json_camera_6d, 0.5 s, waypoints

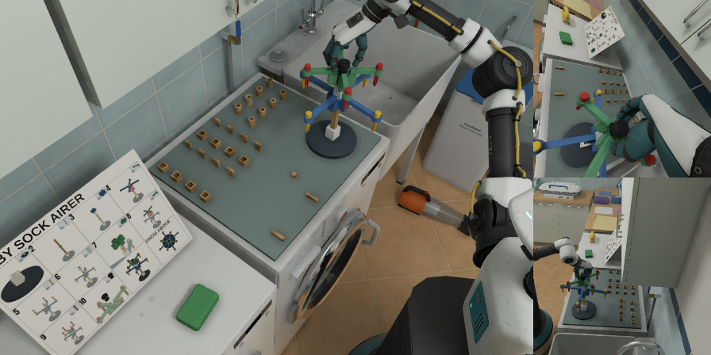R 209 -303 1177, 2 62 79, -98 15 -10, 42, tips 15 18 124, 24 76 126, 6 75 125, -10 40 62, -22 40 55. Base. Camera 1901, 0 -62 -79
{"arm": {"position": [0.209, -0.303, 1.177], "rotation": [0.181, 0.773, -0.608, -0.983, 0.153, -0.099], "gripper": 0.042, "thumb": [0.015, 0.018, 0.124], "index": [0.024, 0.076, 0.126], "middle": [0.006, 0.075, 0.125], "ring": [-0.010, 0.040, 0.062], "little": [-0.022, 0.040, 0.055]}, "base": [0.000, 0.000, 0.000]}

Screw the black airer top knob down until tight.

{"arm": {"position": [0.205, -0.304, 1.175], "rotation": [0.504, 0.680, -0.533, -0.864, 0.399, -0.307], "gripper": 0.041, "thumb": [0.015, 0.019, 0.124], "index": [0.024, 0.075, 0.126], "middle": [0.006, 0.075, 0.125], "ring": [-0.010, 0.040, 0.066], "little": [-0.021, 0.039, 0.059]}, "base": [0.000, 0.000, 0.000]}
